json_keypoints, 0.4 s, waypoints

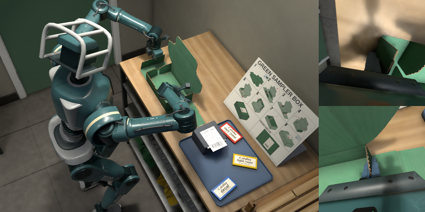R 519 -99 22, 65 -1 -76, -2 -100 0, 2. L 492 216 21, 0 1 -100, -4 -100 -1, 0. Base. Camera -161 -985 1490, 30 51 -81, 88 -47 3
{"right": {"points": [440.6, -97.8, 113.1, 519.2, -88.1, 22.2, 518.7, -110.5, 22.1]}, "left": {"points": [492.4, 215.2, 140.7, 491.4, 205.9, 20.6, 492.1, 225.9, 20.8]}, "base": [0.0, 0.0, 0.000]}

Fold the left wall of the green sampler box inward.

{"right": {"points": [440.1, -97.4, 109.1, 519.6, -87.9, 19.2, 519.3, -107.9, 19.0]}, "left": {"points": [486.0, 210.7, 169.0, 490.7, 191.7, 50.1, 491.4, 211.9, 48.7]}, "base": [-0.1, -0.2, 0.000]}
